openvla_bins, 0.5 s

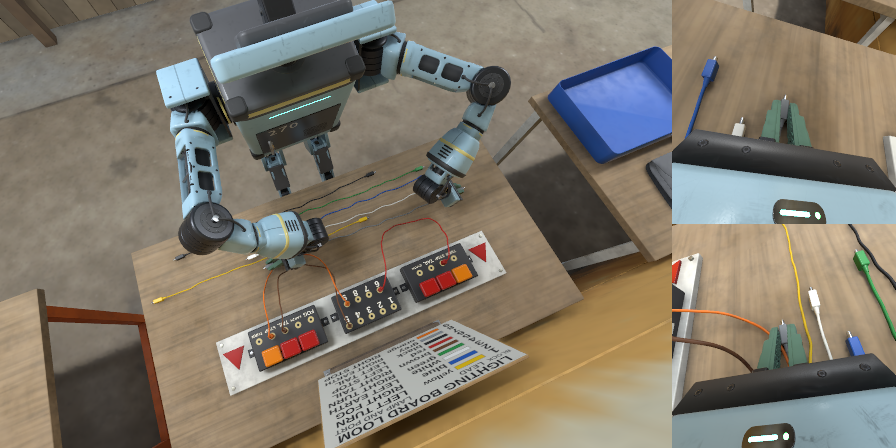R -209 130 1021, -70 50 51, -39 -87 31, 11. L 428 -120 1108, 71 -7 70, 38 87 -31, 11. Base. Camera 1885, 0 -32 -95

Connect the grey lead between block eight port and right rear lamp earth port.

126 118 87 127 153 119 0 113 123 86 109 111 135 0 128 128 128
